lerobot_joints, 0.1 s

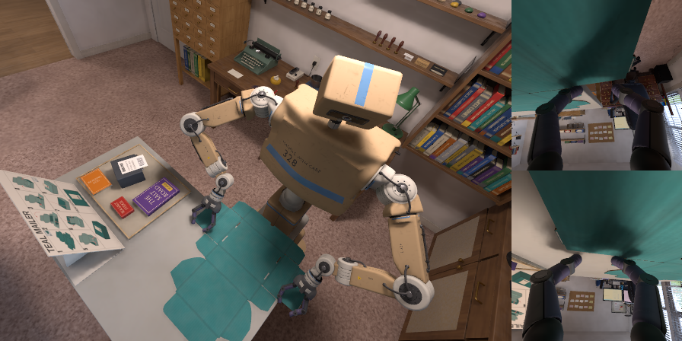R joints 65 41 -126 111 14 -62 7, 417 -225 916, 70 7 -71, -14 99 -4, 45, tips 0 -31 146, 0 30 146. L joints 63 47 -125 113 18 -60 0, 407 260 915, 69 -5 -72, 12 99 5, 44, tips 0 31 146, 0 -29 147. Torso joints 649. Base. Camera 677 128 1932, -53 -30 -79, -64 75 15
{"right_j1.pos": 65.1, "right_j2.pos": 40.9, "right_j3.pos": -126.1, "right_j4.pos": 111.2, "right_j5.pos": 13.7, "right_j6.pos": -62.3, "right_j7.pos": 6.7, "right_grip.pos": 35, "right_thumb_x.pos": 0.0, "right_thumb_y.pos": -31.3, "right_thumb_z.pos": 146.1, "right_index_x.pos": 0.0, "right_index_y.pos": 30.1, "right_index_z.pos": 146.3, "left_j1.pos": 62.6, "left_j2.pos": 47.4, "left_j3.pos": -124.9, "left_j4.pos": 113.2, "left_j5.pos": 18.2, "left_j6.pos": -59.8, "left_j7.pos": -0.2, "left_grip.pos": 35, "left_thumb_x.pos": 0.0, "left_thumb_y.pos": 31.3, "left_thumb_z.pos": 145.8, "left_index_x.pos": 0.0, "left_index_y.pos": -29.3, "left_index_z.pos": 146.5, "t1.pos": 649.2, "forward.pos": 0.0, "left.pos": 0.0, "turn_left.pos": 0.0}

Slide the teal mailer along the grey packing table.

{"right_j1.pos": 66.2, "right_j2.pos": 42.8, "right_j3.pos": -123.7, "right_j4.pos": 114.9, "right_j5.pos": 9.0, "right_j6.pos": -64.3, "right_j7.pos": 7.8, "right_grip.pos": 38, "right_thumb_x.pos": 0.0, "right_thumb_y.pos": -31.4, "right_thumb_z.pos": 146.1, "right_index_x.pos": 0.0, "right_index_y.pos": 32.6, "right_index_z.pos": 147.2, "left_j1.pos": 64.4, "left_j2.pos": 49.0, "left_j3.pos": -123.3, "left_j4.pos": 116.6, "left_j5.pos": 13.8, "left_j6.pos": -61.4, "left_j7.pos": 1.4, "left_grip.pos": 43, "left_thumb_x.pos": 0.0, "left_thumb_y.pos": 31.2, "left_thumb_z.pos": 145.8, "left_index_x.pos": 0.0, "left_index_y.pos": -39.4, "left_index_z.pos": 148.3, "t1.pos": 632.1, "forward.pos": 0.1, "left.pos": 0.2, "turn_left.pos": 0.0}
